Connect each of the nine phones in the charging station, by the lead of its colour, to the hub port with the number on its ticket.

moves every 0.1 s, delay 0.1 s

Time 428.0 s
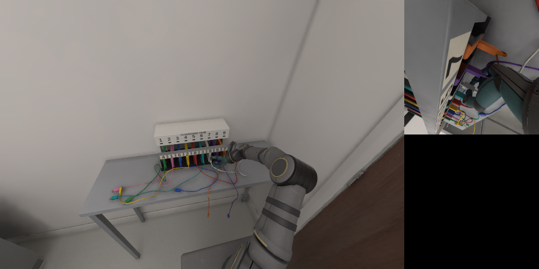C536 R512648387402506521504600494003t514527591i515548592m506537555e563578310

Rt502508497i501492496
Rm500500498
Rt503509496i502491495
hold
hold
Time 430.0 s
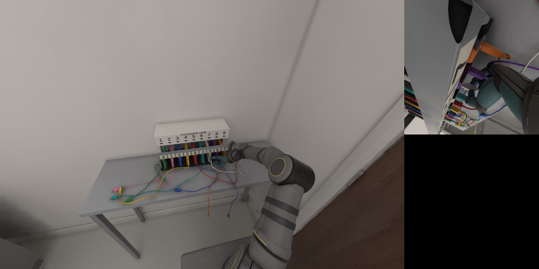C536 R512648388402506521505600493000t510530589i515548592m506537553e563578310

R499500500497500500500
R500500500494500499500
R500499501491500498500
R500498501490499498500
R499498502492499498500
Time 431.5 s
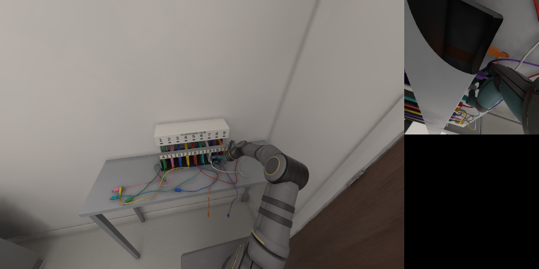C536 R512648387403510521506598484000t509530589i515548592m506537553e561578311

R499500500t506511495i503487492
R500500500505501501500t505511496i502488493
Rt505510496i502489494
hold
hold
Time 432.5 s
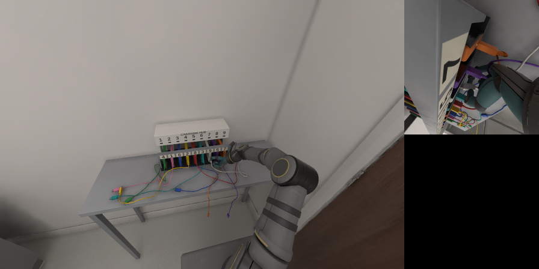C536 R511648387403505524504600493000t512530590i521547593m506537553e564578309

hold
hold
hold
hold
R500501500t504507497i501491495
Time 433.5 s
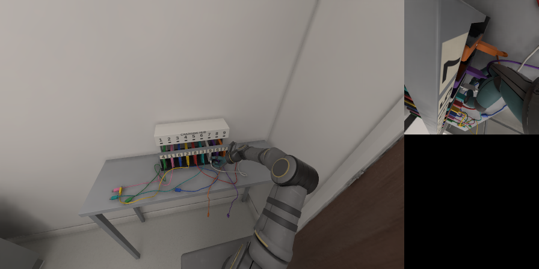C536 R512648387403505524504600494002t512528591i515548593m506537553e564578309

Rm500500503
hold
R499500501t503505499
hold
Rt503506498
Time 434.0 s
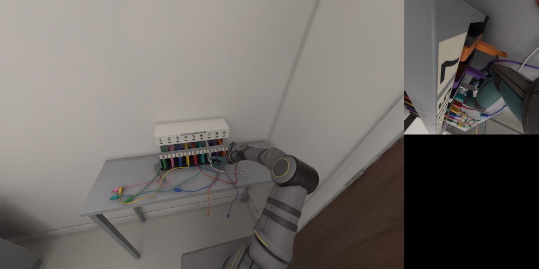C536 R511648387403505524504600494002t512527591i516548593m506537556e563578309

hold
Rm500500499
hold
hold
R500501501t503507497i501493496
Rt503508497m500500499
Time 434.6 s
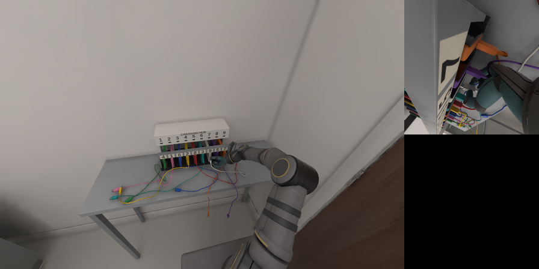C536 R511648387403505524504600494002t512527590i516548593m506537555e563578309

R501501501m500500498
R501501501
R501501502
hold
R500500503
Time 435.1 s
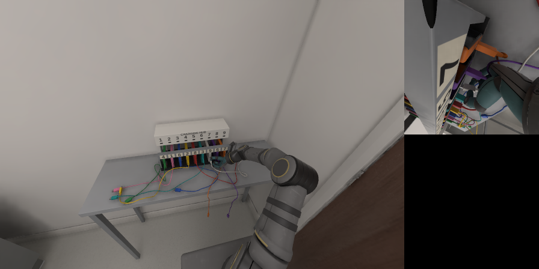C536 R512649387403505524504600494002t511528590i516547592m506537553e564578309

R500500503
hold
hold
hold
hold
hold
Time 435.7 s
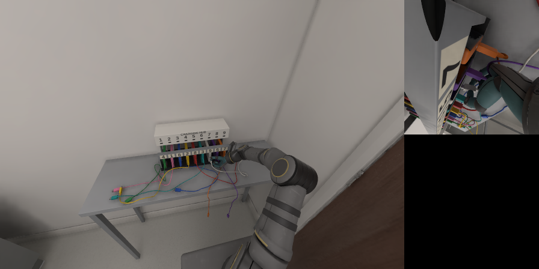C536 R512649388403506524504600494002t511528590i516547592m506537553e564578310

R500499500i501492496m500501499
R500498497
R501493492
R502488487t504508497
R504478486502498498500t503507498i501494497
R507471488503497497500t502505499i500496498m500499501
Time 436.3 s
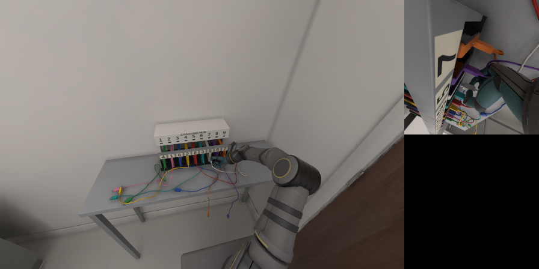C536 R512646384403506524504600494003t513527590i515547593m506538553e563574305

R512467493506494494500i501495498m500499502
R518468497508492492500i501495497
R524473500512489489500t502506498i501494497
R528482501514487487500t502507497i501493496
R530491503517485486500m500500499
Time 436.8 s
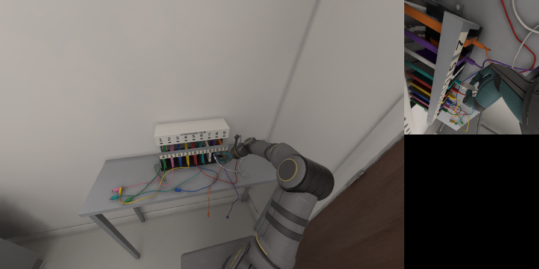C536 R519634382402514515515599507002t514527591i515548593m506537554e561567299

R530497504518484484500t501505498i501495497
R530500504519483483500m500500501
R530501504519483483500
R529503504520483483500
R528504505520484483500
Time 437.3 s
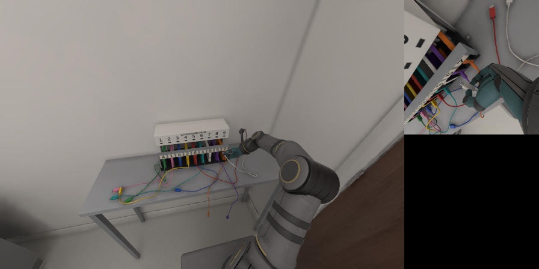C536 R533633382407536498533586539002t514527591i515548593m506537555e562567298

R526506505520484483500e507499494
R524507505520484483500t501506498i501494497e507500494
R523509505520484483500t501505498e508500493
R521510505520484483500
R521510505520484483500t501506498
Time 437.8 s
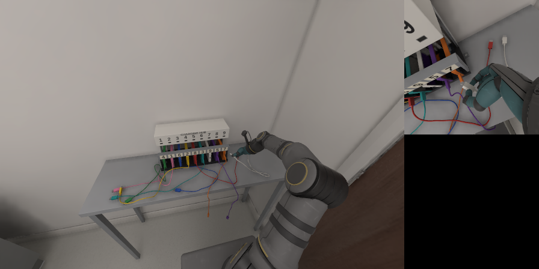C536 R544637384421561491538559571002t514527591i515548593m506537555e564567295

R521511505521485483500t501505498
R521512505521485483500t501506498
R520514505520485484500t501505498
R520517505518486485500t501506498
R520521505516488487500t501505498
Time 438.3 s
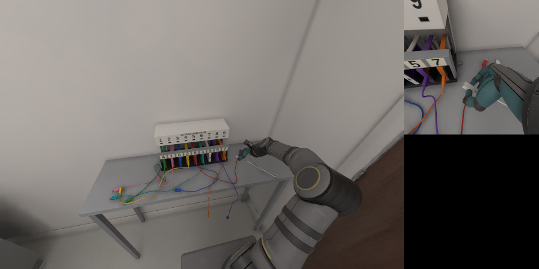C536 R554643387441581497529525592002t514527591i515548593m506537555e570569292

R518525505514490489500
R517527505512492491500m500500501
R513523504509494493500
R510516503506496495500
R504508501503497497500
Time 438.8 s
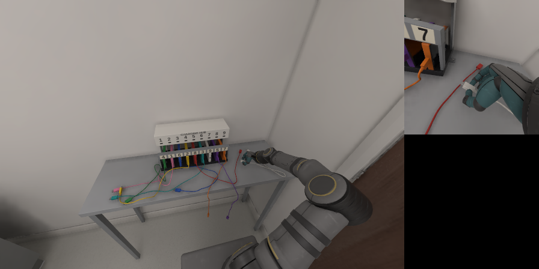C536 R562654389454588506518503598002t514527591i515548593m506537556e578576291

R502503501
hold
hold
hold
R499503500500500499500
R499507499500500498500
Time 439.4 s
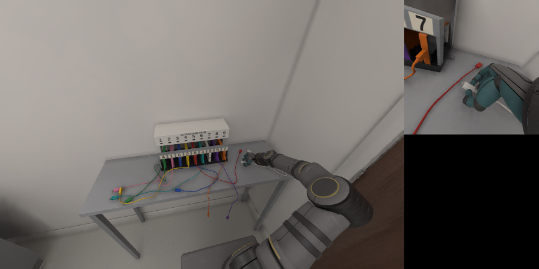C536 R563656389455589507516501599002t514527591i515548593m506537556e579577291

R499511499500500496500
R499512499500500496500
R499511500
R499509500
R499507500500500499500
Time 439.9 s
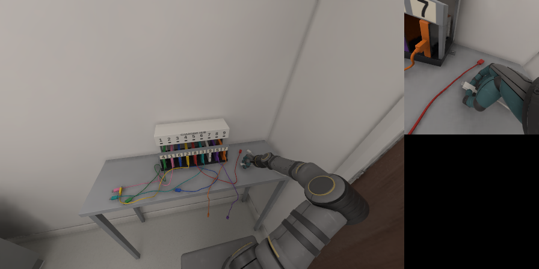C536 R563660389459591507516500599002t514527591i515548593m506537556e579578293

R499505500
hold
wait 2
Rt501504499i501496498
R500500501t500501500i500499500
Rt500499500i500501500
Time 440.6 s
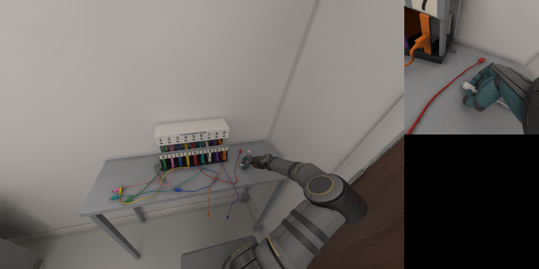C536 R563662389460591507516500599003t514527591i515548593m506537556e579578293

R501501500499500501500t500498500i500501500
R503501499500500504500t500498500i500502500
R506500498501500508500t500497500i500503500
R509500498502500512500t500495500i499507499m500500501
R510500498502499514500t500495500i499508499m500499503
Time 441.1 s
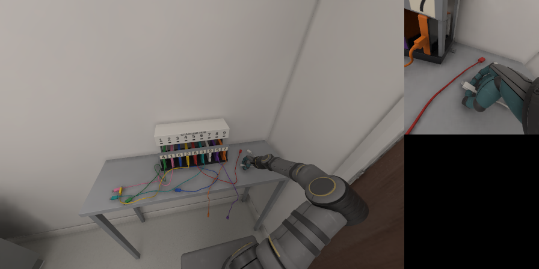C536 R564662388455589507516500599007t514524591i515551593m506537556e583582291

R506500499502499511500t500498500i499505499m500499504
R503501499t501501500i500501500m500500504
Rm500500503
R500501500t500502500i500498500m500500502
Rt500502499i500498499
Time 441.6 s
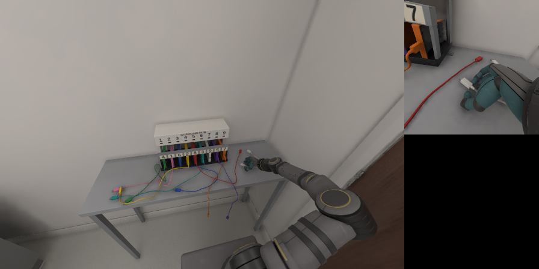C536 R565662388445583508515500599011t515522591i515556592m506537561e587587289

Rt500504499i500496499m500500499
Rt500504498i501496498m500500497
hold
Rt500501500i500499500m500500497
Rt499497501i499503501m500500503
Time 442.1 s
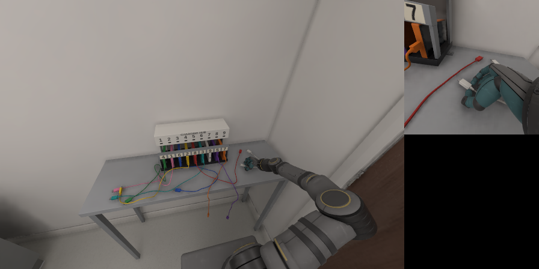C536 R565662388445583508515500599005t515527589i515552590m506536559e587588289

Ri499503502
Rt500497501
Rt500498501
Ri500501500
hold
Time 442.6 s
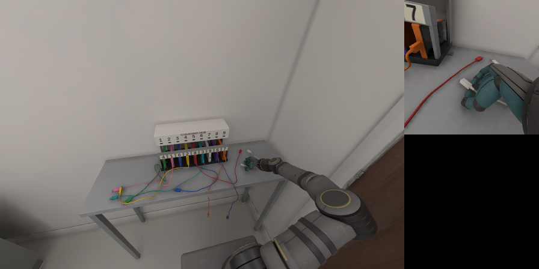C536 R565662388445583508515500599009t515524590i515554591m506536562e587587289

R500500500500503500500
R500500500500508500500
R501500500500514500500
R500500500500516500500
R500501500500514500500
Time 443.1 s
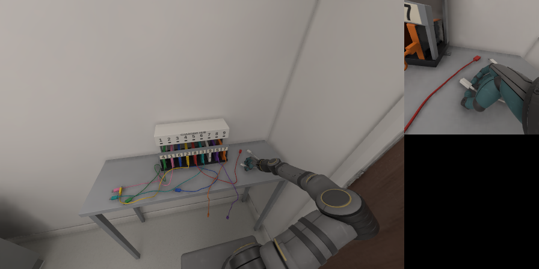C536 R566662388446583514525500597010t515523591i515555591m506536562e586584288

R500502500
R500502500
hold
hold
hold
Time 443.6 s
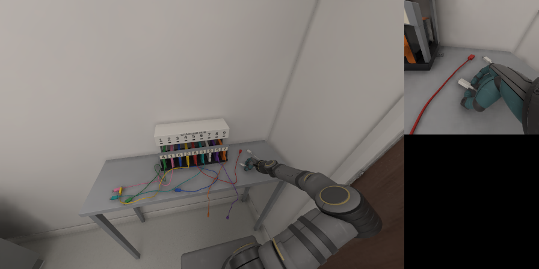C536 R566662388447583520535500594010t515523590i515555591m506536562e584582288

Rt499504500i500496500
Rt499505500
Ri500496500
Ri501496500
Ri500496500
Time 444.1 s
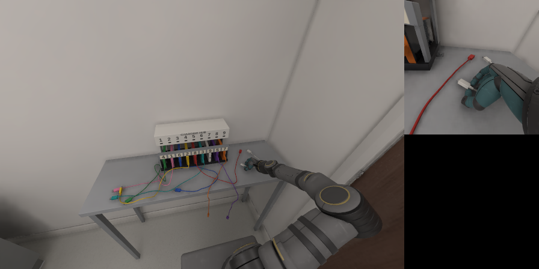C536 R566662388447583520535500594004t515527590i515552591m506536562e584582288

Ri500496500
Rt499502500i500496500
Rt499503500i500496500
Rt500500499i500499500
Rt500504498i501496498m500500499
